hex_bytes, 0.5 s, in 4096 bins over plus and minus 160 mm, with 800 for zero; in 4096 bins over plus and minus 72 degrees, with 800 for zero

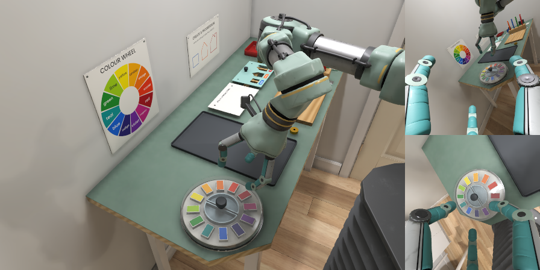R 59 483 439, -40 92 6, 91 40 -7, 70, tips 0 -43 147, 37 21 147, -37 22 147. L 51 409 122, -23 7 97, 97 4 23, 142, tips 0 82 147, 71 -41 147, -71 -41 147. Base. Camera 1460, -4 66 75, 100 6 0

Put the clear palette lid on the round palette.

800800800800800800810800800800800800800800800800800800800800800800000800800800800800800800800800800800800
